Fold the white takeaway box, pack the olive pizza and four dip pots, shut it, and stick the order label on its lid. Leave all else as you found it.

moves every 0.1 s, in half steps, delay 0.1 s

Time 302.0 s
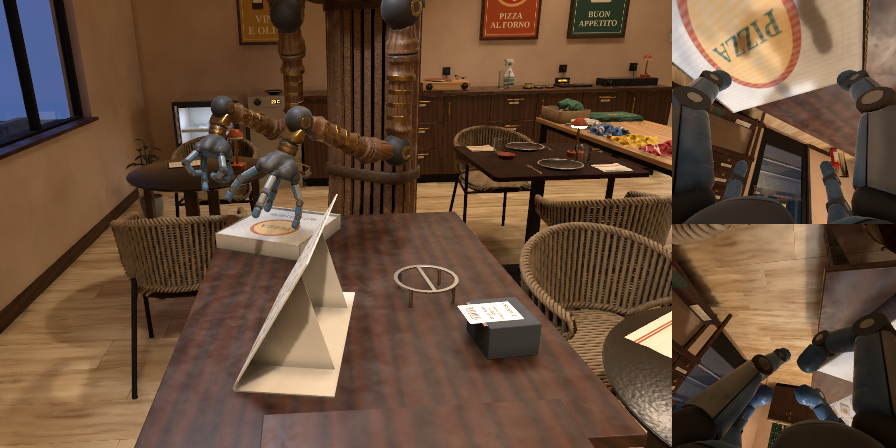C519 R381620694479589460569484429014t500500679i534500632m500534632r466500632e452588804 L444620625461589478592539494181t500600679i600500679m500400679r399500679e549593703

L607502480504472496500t500494500i488500500m500512500r511500500
L605502478503472494500t500495500i488500500m500512500r511500500
L605502478503470492500t500494500i488500500m500512500r511500500
L607502478505470494500t500493500i488500500m500512500r511500500
L605502478505470494500t500492500i488500500m500512500r511500500
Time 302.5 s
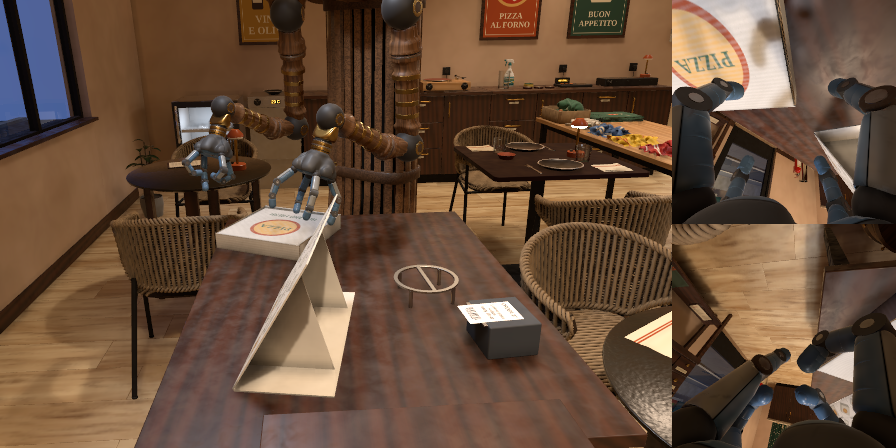C519 R381620694479589460569484429014t500500679i534500632m500534632r466500632e452588804 L474620619471592472591535520152t500590679i582500679m500418679r416500679e559591713

L605504480505472494500t500491500i488500500m500512500r511500500
L605502478503472494500t500491500i488500500m500512500r511500500
L605502478503470494500t500491500i488500500m500512500r511500500
L605502478505470494500t500491500i488500500m500512500r512500500
L603502477505472494500t500491500i488500500m500512500r512500500
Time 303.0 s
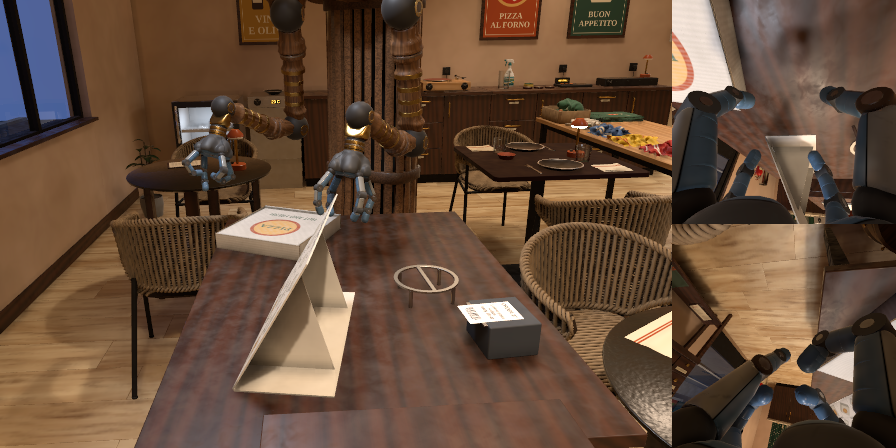C519 R381620694479589460569484429014t500500679i534500632m500534632r466500632e452588804 L503620613482594469584531546120t500576679i564500679m500436679r432500679e562590721

L596502472503472494500t500489500i488500500m500512500r512500500
L586502467500470498500t500488500i488500500m500512500r513500500
L573502462498468502500t500488500i488500500m500512500r513500500
L561502455495466506500t500488500i488500500m500512500r513500500
L550502449491466507500t500488500i488500500m500512500r513500500
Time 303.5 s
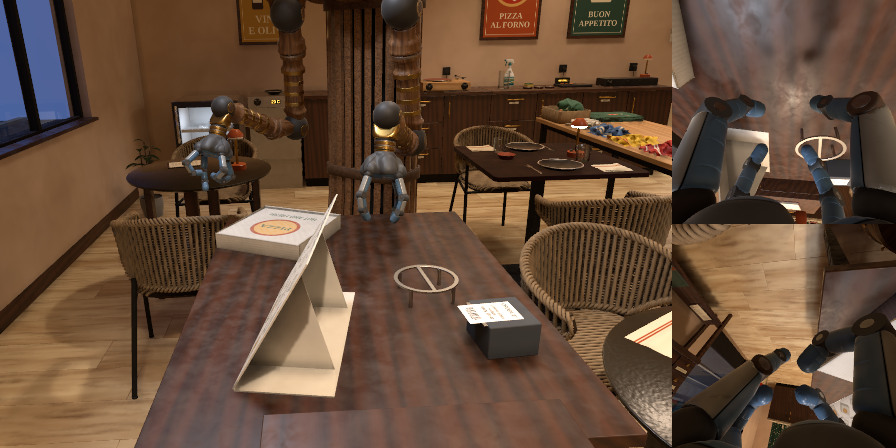C519 R381620694479589460569484429014t500500679i534500632m500534632r466500632e452588804 L527620604491594467567530568085t500558679i546500679m500454679r451500679e560590720

L540502444489466509500t500487500i488500500m500513500r513500500
L537502444489466511500t500487500i489500500m500511500r513500500
L535502442489466511500t500487500i494500500m500506500r507500500
L535502442489466511500t500487500i496500500m500504500r506500500
L537502442489466511500t500498499i496500499m500504499r505500498
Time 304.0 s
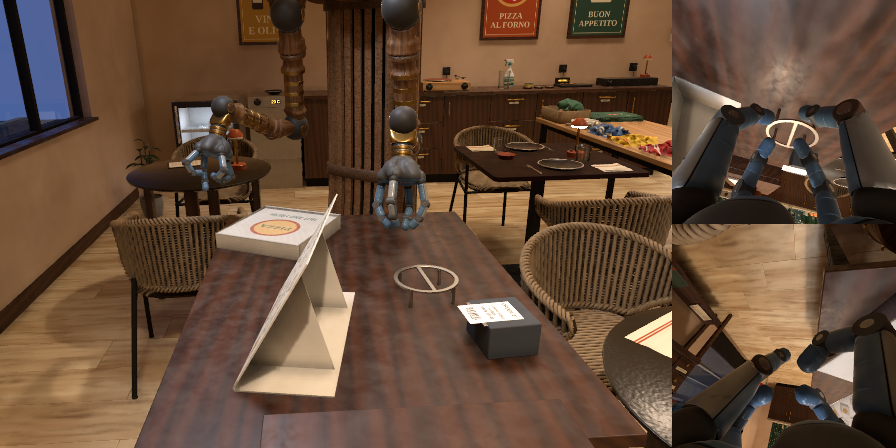C519 R381620694479589460569484429014t500500679i534500632m500534632r466500632e452588804 L538620588495590457539542582050t500538679i531500679m500469679r467500680e556591715

L537502442489466511500t500495498i490500496m500511496r512500496
L535502443489466513500t500496500i500499500m500501500r501500500
L535502443489466513500t500494499i495500498m500505498r505500498
L533500441489466511500t500491496i490500495m500510495r510500495
L525500457491476507500t500501500i502500500m500498500r498500500
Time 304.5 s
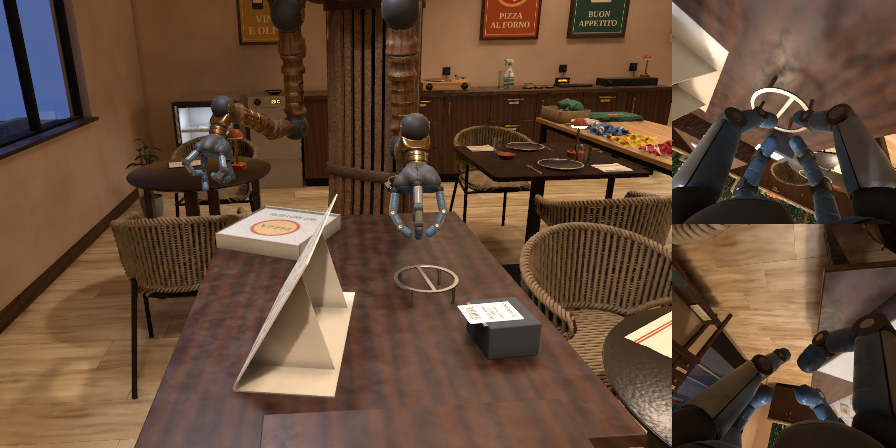C519 R381620694479589460569484429014t500500679i534500632m500534632r466500632e452588804 L548620571500585448505552585035t500530678i525500677m500475677r475500677e552592706

L512502483494490503500t500502502i507500503m500493503r493500503
hold
hold
hold
hold
